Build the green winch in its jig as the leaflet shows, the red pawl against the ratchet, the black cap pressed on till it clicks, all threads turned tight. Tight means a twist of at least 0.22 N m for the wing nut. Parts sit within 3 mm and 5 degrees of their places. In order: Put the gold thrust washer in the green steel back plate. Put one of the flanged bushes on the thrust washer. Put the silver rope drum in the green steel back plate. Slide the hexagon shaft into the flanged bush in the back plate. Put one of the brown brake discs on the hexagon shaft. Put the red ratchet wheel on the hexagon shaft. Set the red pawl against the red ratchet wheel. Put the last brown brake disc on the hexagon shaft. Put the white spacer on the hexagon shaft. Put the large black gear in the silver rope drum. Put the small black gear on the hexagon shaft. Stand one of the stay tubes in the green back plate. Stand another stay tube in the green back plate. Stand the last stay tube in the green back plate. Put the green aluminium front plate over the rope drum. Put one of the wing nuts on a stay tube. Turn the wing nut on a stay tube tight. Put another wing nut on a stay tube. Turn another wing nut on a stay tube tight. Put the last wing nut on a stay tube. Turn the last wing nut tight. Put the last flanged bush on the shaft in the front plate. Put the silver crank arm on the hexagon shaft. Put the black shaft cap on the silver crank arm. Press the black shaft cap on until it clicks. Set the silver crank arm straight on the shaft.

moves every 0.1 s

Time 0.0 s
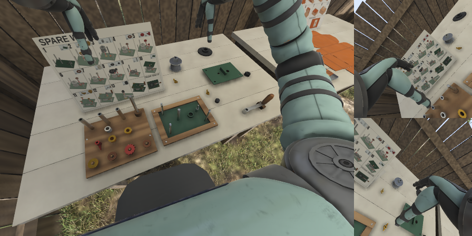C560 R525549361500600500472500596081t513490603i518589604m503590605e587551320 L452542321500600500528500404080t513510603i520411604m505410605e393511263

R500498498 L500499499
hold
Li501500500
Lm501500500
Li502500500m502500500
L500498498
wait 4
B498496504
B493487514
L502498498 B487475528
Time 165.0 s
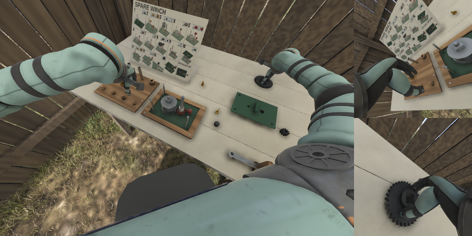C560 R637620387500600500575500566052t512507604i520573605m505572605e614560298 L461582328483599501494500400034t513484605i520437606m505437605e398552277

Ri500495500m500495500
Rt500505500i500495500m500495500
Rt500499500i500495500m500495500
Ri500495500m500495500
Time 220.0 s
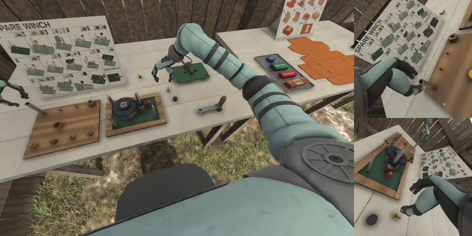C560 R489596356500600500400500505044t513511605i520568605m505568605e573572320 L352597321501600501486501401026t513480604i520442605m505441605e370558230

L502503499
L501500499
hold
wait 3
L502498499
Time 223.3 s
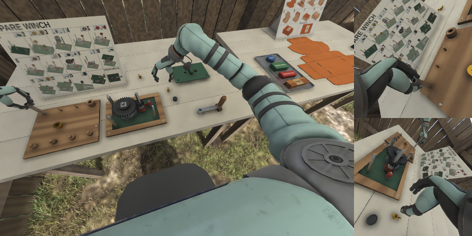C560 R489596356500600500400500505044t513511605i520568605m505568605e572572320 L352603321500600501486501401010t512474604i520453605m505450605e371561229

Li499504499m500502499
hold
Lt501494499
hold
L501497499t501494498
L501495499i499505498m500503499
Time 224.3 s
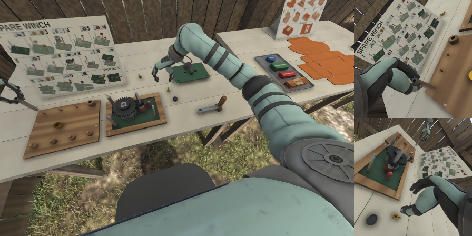C560 R489596356500600500400500505044t513511605i520568605m505568605e573572320 L353592321500600501486501401009t513474604i520454605m505451605e370557229

L513458500
L522459499
L531466499499500500500
L539475499t501492498m500503499
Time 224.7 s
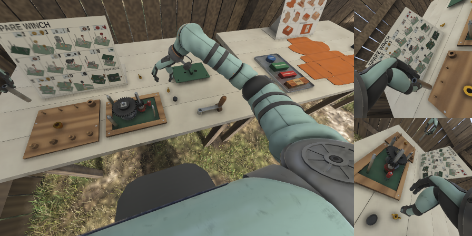C560 R489596356500600500400500505044t513511605i520568605m505568605e572572320 L363577322500600500486500401009t513474604i520454605m505451605e369549228

L545485499500500500500
L547493499
L549497499
L549498499
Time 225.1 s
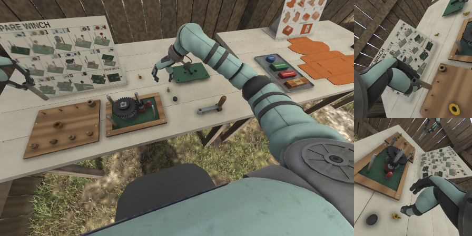C560 R489596356500600500400500505044t513511605i520568605m505568605e572572320 L384575321499600500486500401009t513474604i520454605m505451605e369546227

L549499499
L549499499
L549499499
L549498499
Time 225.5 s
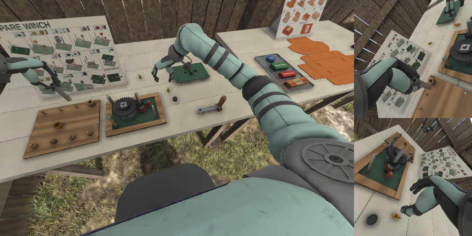C560 R489596356500600500400500505044t513511605i520568605m505568605e572572320 L405575321499600500486500401009t513474604i520454605m505451605e370546232

L549498499
L549498499
L549498499
L549498499
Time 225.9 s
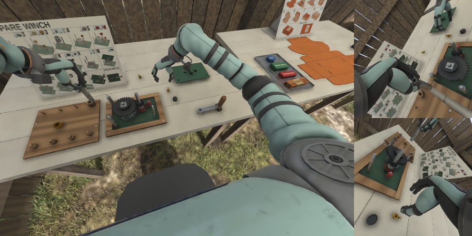C560 R489596356500600500400500505044t513511605i520568605m505568605e572572320 L426575321499600500486500401009t513474604i520454605m505451605e373547243

L548499499
L548498498
L548498498
L548498499e523501536
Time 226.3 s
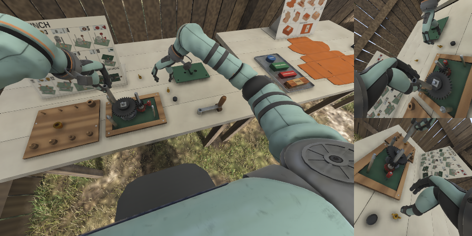C560 R489596356500600500400500505044t513511605i520568605m505568605e572572320 L447575321499600500486500401009t513474604i520454605m505451605e380546258

L548498499e527501536
L548499499
L546499498
L542498498
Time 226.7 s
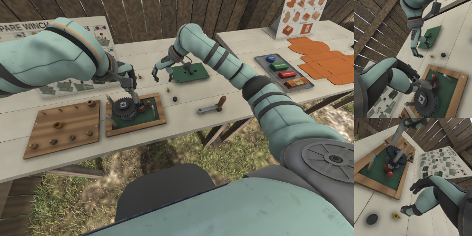C560 R489597356500600500400500505044t513511605i520568605m505568605e572572320 L467575321499600500486500401009t513474604i520454605m505451605e393544273

L535498499
L528498499
L519499498
L511499498
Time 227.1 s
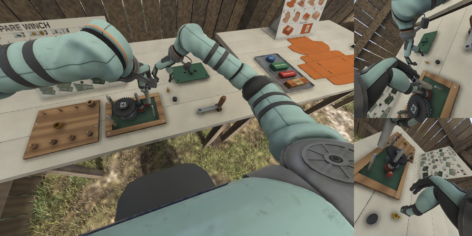C560 R489597356500600500400500505044t513511605i520568605m505568605e572572320 L478575321499600500486500401009t513474604i520454605m505451605e402541281

L505502498
L501507499
L500509499
L500507499
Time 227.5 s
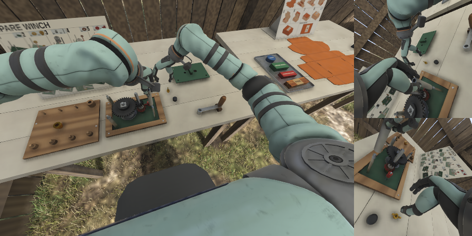C560 R489597356500600500400500505044t513511605i520568605m505568605e572572320 L479578321500600500486500401009t513474604i520454605m505451605e404543281

L500504498
hold
hold
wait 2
L499499499
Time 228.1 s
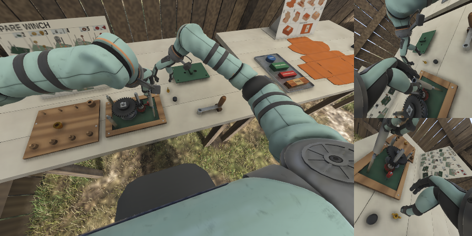C560 R489597356500600500400500505044t513511605i520568605m505568605e572572320 L479579321500600500486500401009t513474604i520454605m505451605e403544281

L498499499
hold
hold
Lt501493499i499506498
